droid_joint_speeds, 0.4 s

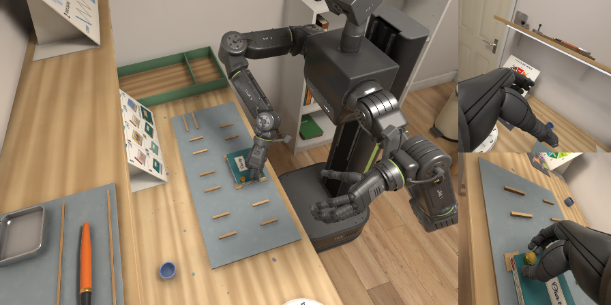R joints 100 5 -116 112 48 -52 84, 404 121 43, 1 -2 -100, 73 68 -1, 27, tips 13 19 105, 20 60 106, 5 59 106, -8 34 55, -18 33 49. L joints -11 65 69 123 79 -78 81, 397 454 410, 72 -56 -41, -64 -76 -8, 81, tips 13 10 103, 18 -89 104, 3 -90 105, -11 -90 102, -24 -88 86. Torso joints 635. Base. Camera 637 735 946, -14 -63 -76, -95 30 -7

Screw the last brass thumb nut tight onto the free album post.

[0.03, 0.07, -0.10, -0.41, 2.00, 0.83, -3.18, 0.67, 0.000, 0.000, 0.000, 0.000, -0.004, -0.003, 0.000, 0.000, 0.000, 0.000, 0.000, 0.000, 0.002, 0.000, 0.003, 0.00, -0.01, 0.00, 0.00, 0.00, 0.00, 0.00, 0.00, 0.000, 0.000, 0.000, 0.000, 0.000, 0.000, 0.000, 0.000, 0.000, 0.000, 0.000, 0.000, 0.000, 0.000, 0.000, 0.002, 0.000, 0.000, 0.000]
